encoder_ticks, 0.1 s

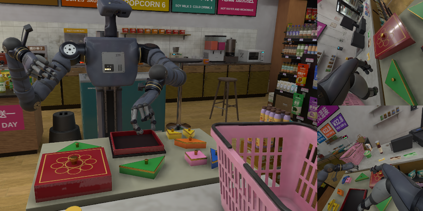R joints 28 36 24 118 80 -97 57, 480 -282 343, 7 86 -50, 99 -13 -9, 96, tips 15 -12 123, 23 106 124, 6 106 125, -10 40 66, -21 39 59. L joints 71 12 -59 60 59 -58 -33, 730 17 167, 37 13 -92, -41 91 -3, 47, tips 15 -16 124, 24 -78 126, 6 -78 125, -10 -40 66, -21 -39 60. Torso joints 648. Base. Camera 1569 -222 482, -92 31 -25, 32 95 2
2367,2455,2316,3385,2955,941,2691,96,15,-12,123,23,106,124,6,106,125,-10,40,66,-21,39,59,2853,2180,1380,2732,2718,1388,1669,47,15,-16,124,24,-78,126,6,-78,125,-10,-40,66,-21,-39,60,648,0,0,2048

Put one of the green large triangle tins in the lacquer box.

2367,2455,2316,3385,2955,941,2691,96,15,-12,123,23,106,124,6,106,125,-10,39,67,-21,39,59,2839,2180,1378,2732,2712,1401,1667,47,15,-16,124,24,-78,126,6,-78,125,-10,-40,67,-21,-39,60,648,0,0,2048
